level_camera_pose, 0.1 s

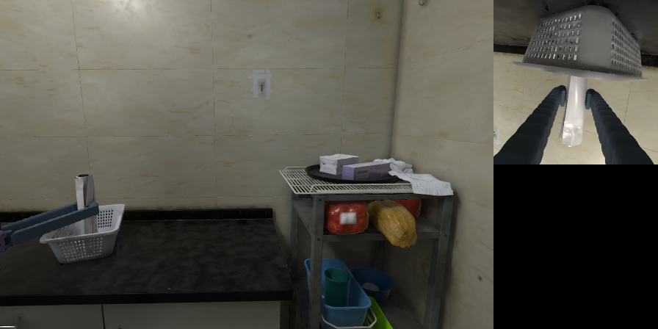R -598 322 939, 32 0 95, -95 0 32, 48. Camera 489, 0 17 99, 100 1 0
R350581485532500595405500532048

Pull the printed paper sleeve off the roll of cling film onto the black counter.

R350579485533500595405500533043
